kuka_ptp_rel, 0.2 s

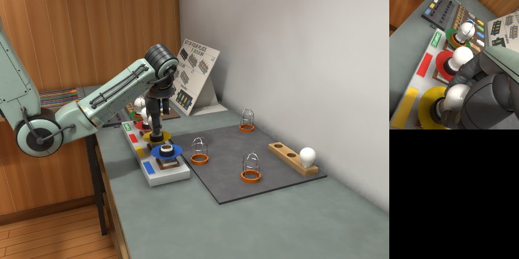R joints -14 8 111 38 -107 -62, 458 220 107, 0 0 -100, -2 100 0, 19, tips 19 37 148, 31 75 150, 8 74 149, -14 52 68. Torso joints 683. Base. Camera 419 -762 512, 15 91 -39, 98 -17 -3

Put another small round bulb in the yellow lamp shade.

PTP_REL {A1 -0.02, A2 -0.12, A3 -0.37, A4 -0.10, A5 0.38, A6 -0.30}
GRIP(3.5)
